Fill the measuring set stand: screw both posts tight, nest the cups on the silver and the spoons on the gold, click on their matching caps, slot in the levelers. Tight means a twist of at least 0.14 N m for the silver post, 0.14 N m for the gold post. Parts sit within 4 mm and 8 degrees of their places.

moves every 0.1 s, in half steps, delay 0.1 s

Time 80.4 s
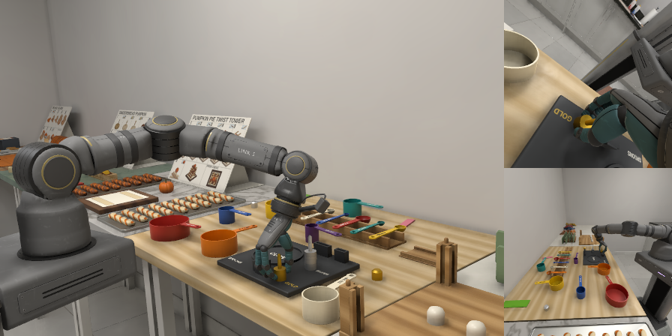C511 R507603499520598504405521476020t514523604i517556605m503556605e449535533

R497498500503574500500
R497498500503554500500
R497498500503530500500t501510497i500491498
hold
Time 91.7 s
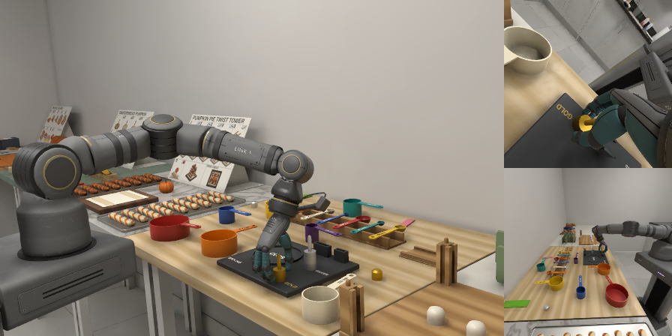C511 R506603499514598516433521429032t513517605i517562606m503562606e442534541

R502498501501368498500
R502498501500368497500e451458531
R500498503500368497500
R502498501498368499500
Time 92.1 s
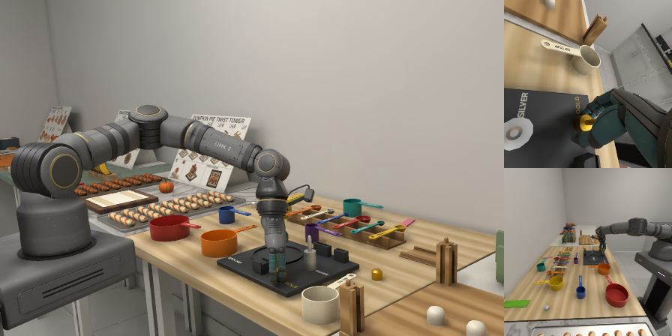C511 R507603500497598522509522403032t513517605i517562606m503562606e434526546

R499498502498368499500
R498500503500368500500
R496500502501368498500
R498498503501366498500e529392351
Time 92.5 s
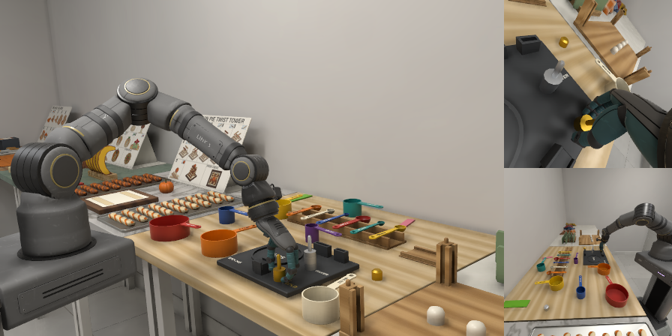C511 R506604500482597513578522442032t513517605i517562606m503562606e435506533

R498494503500366497500
R499494504500366497500
R498494503501366498500
R498496503503366500500
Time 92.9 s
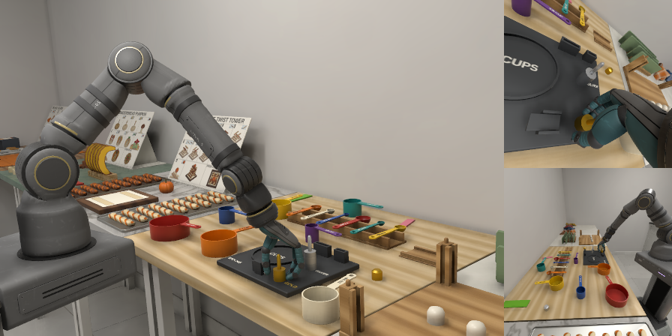C511 R506603500479598495596522520032t513517605i517561606m503561606e440495509

R496498502503366500500
R494500501503368500500e536532467
R493500499502368501500
R491500498502366501500
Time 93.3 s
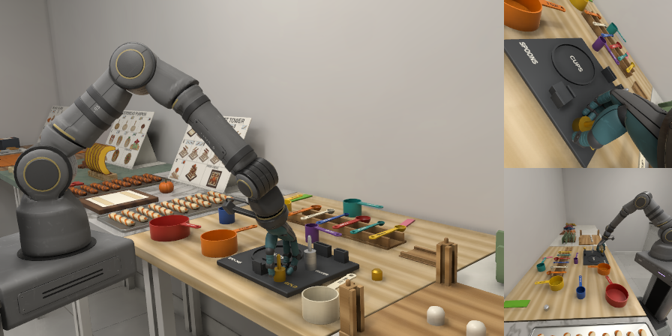C511 R506603500490598482549521585032t513517605i517561606m503561606e445500501

R491500498502366501500
R492500497502376501500
R492500497499390502500
R495500496499412502500
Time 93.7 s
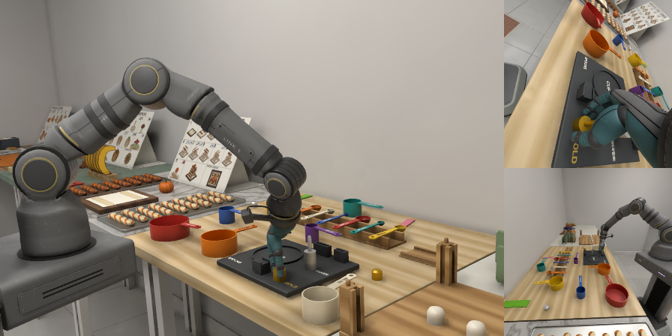C511 R506603500506598481471520593032t513517605i517561606m503561606e451507499

R496500499500436500500
R491502498500458500500t500506500i500493500m501495500
R492502501m501495500
Rt500506500i500493500m501495500
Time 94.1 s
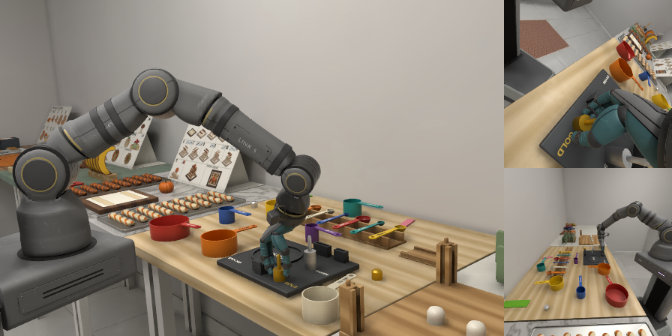C511 R506603499513598485437520575025t513519605i517558606m503556606e453510499

Rt500501500i500493500m501501500
Rt500507498i500495498m501498499
Rt501518495i500489496m500494498
R498500499500512500500t502527490i499484493m500491496
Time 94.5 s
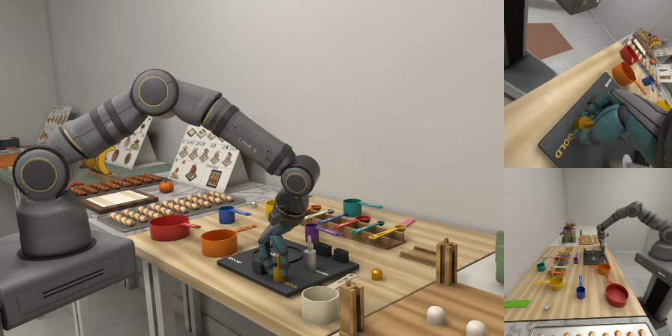C511 R506603500513598484436521574020t513521605i518554605m504554605e453510499

R499498502500532500500
R500498503500562500500t503528489i499483493m500490496e490486503
R502500504497588500500t505529488i499482493m500489495
R502498504497608500500
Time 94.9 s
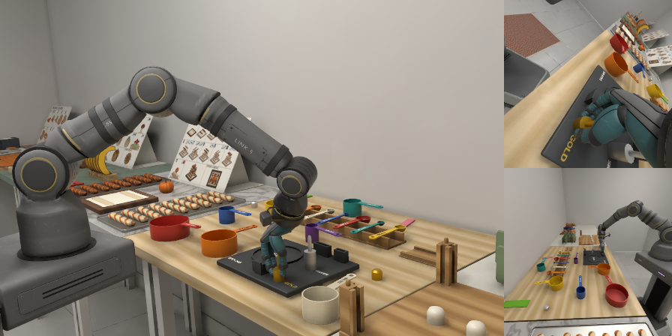C511 R506603500507598481464520591018t513523604i518553605m503554605e451508499

R503498502498622499500
R502498501498630499500
R503498500500632500500
R503498500500632500500
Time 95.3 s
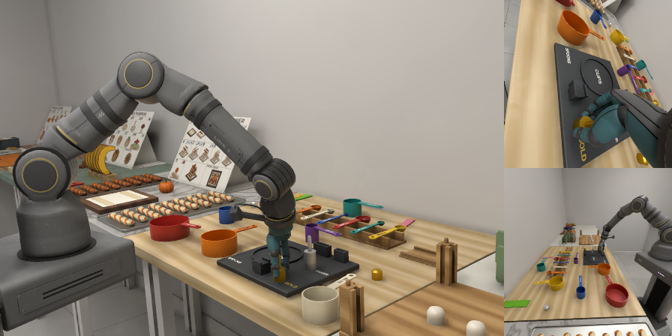C511 R506603500491598481541521589018t514523604i517553605m502554605e445500501

R501498498500632500500e466470537
R500498497497632500500
R500500497497632500500
R498500496499632502500t502528489
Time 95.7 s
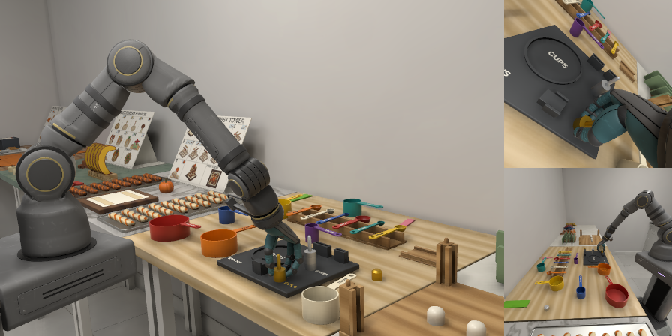C511 R506603500479598494593521528018t513523604i517554605m502554605e439496509

R496502495499632502500
R495502496499630502500
R494500495497630500500
R492500497497632500500e472628640
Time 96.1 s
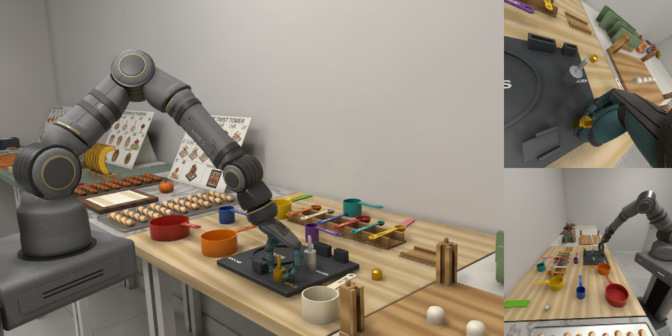C511 R507603500482598512584522450018t513523604i517554605m502554605e435505532

R492498497496632502500e482632605
R491498498498632503500e500620563
R491498498498632503500
R490498500498634503500
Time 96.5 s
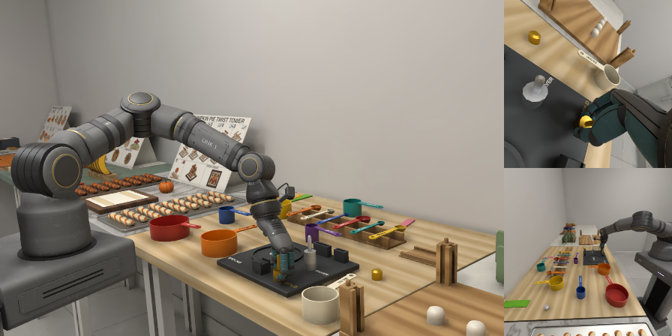C511 R507603499497598521518522404018t513523604i517554605m502555605e434526546

R490500500499634502500
R490500503499632502500
R490502503502632501500e553532455
R492504504502632501500
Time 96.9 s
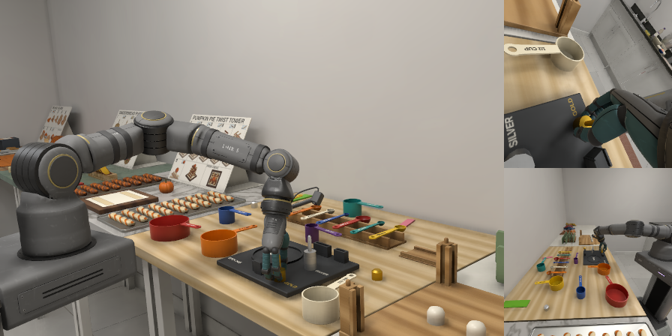C511 R507603499513598516440521423018t514523604i517554605m502554605e442534541

R491506505502632501500
R492508507502626501500
R494506508502612501500
R495506509502590501500e524504466
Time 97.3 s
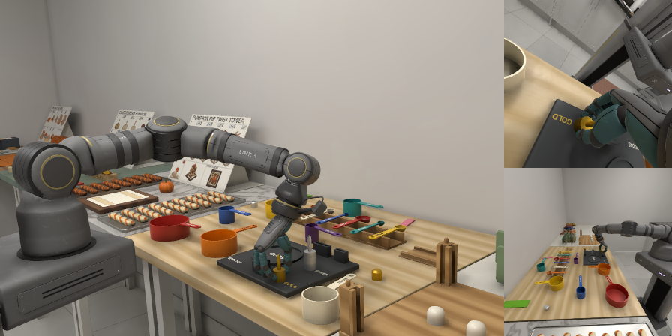C511 R506603498521598501403521489018t507522604i518551605m503554605e450536531

R497506510503566500500t510529488i499485493e513504480
R497504510503542500500
R500504510501522498500t512530488i499487495m501489496
hold
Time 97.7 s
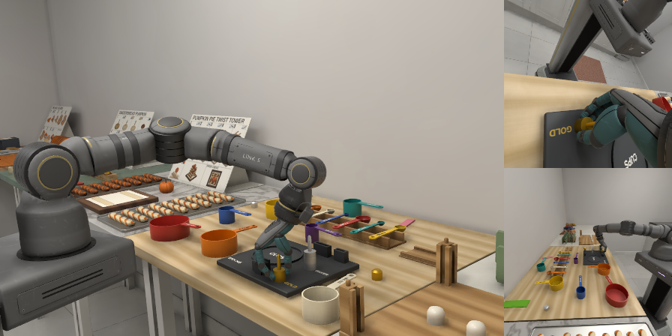C511 R506604498519598495404520520018t506522604i518550604m503555605e452536529

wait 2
Rt507516496i499493497m500494498
Rt499500500i499500500m500499500
Rt500499500i500501500m500501500
Rt500499500i500501500m500502500
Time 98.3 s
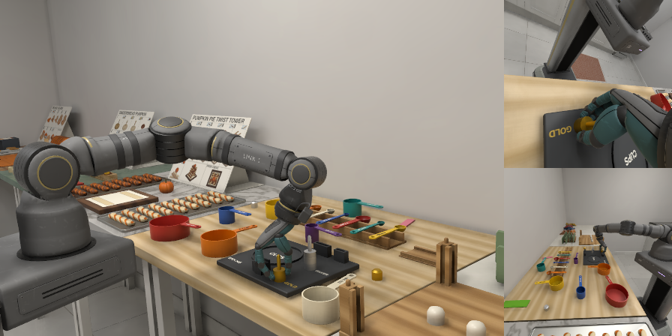C511 R506604499520598495404520521021t506520604i519553605m503555605e452536529

Rt500499500i500501500m500503500
Rt500498500i500502500m500503500
Rt503493500i499508500m500507500
Rt505495500i499510500m500505500
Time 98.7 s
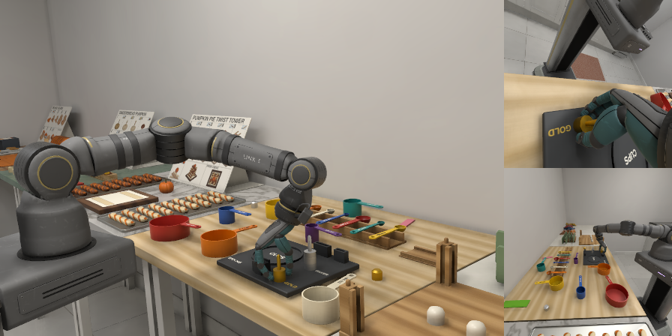C511 R506604499520598495404520521027t507518604i519556605m503559605e452536529

Rt505497500i498510500
Rt503500500i498508500m500502501
R497496500t502501500i499507500
R497486500
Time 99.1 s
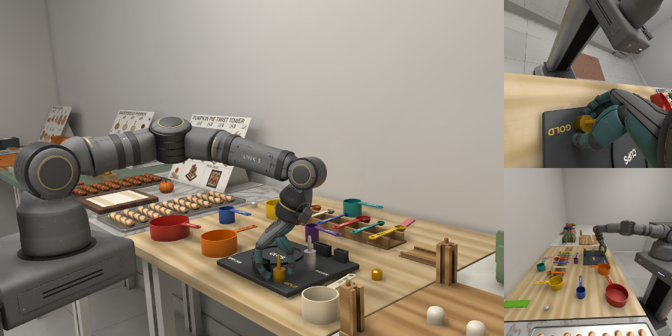C511 R506604499520598495404520521036t512515604i517564605m503562605e452536529

R496474499i500504501
R496458499i500498501
R498448499i501496500
R498440499i501495500
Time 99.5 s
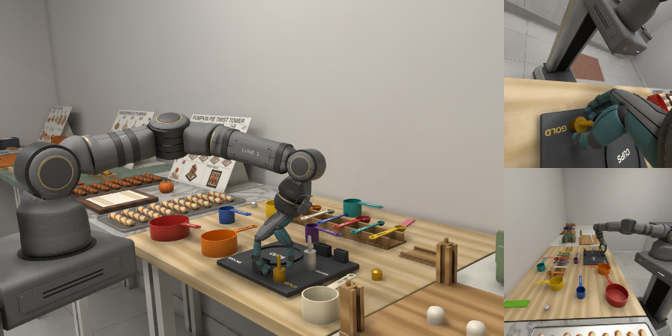C511 R506598499520598495404521521036t512516604i517565605m503563606e451532529

R498438499
R497442500
R497458500
R497478500
